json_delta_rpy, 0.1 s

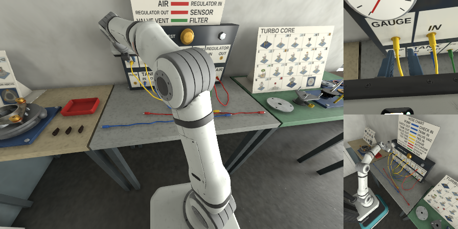R 691 269 1064, 72 -2 -70, -3 -100 0, 23. Base. Camera 6 139 1278, 72 -10 -69, -14 -99 0

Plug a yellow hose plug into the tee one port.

{"arm": {"position": {"x": -14.5, "y": -16.2, "z": 0.1}, "rotation": {"roll": -0.2, "pitch": 0.1, "yaw": -3.4}}}
